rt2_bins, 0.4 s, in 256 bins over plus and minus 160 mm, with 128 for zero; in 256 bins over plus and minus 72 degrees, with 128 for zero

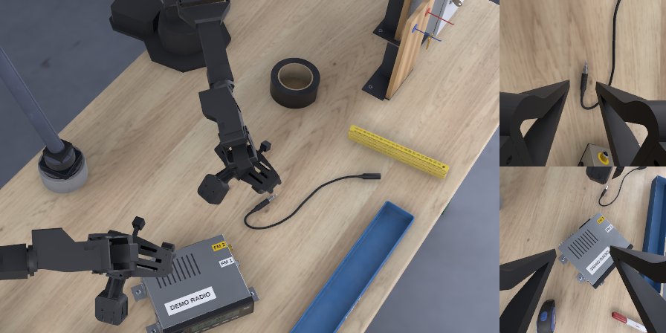R 322 -182 213, 7 54 -84, 98 11 16, 66. L 409 112 75, 21 20 -96, 91 -38 12, 32. Camera 708 -735 1481, -20 52 -83, 91 41 4

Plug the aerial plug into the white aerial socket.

0 128 128 128 128 128 128 0 132 126 119 132 130 120 143
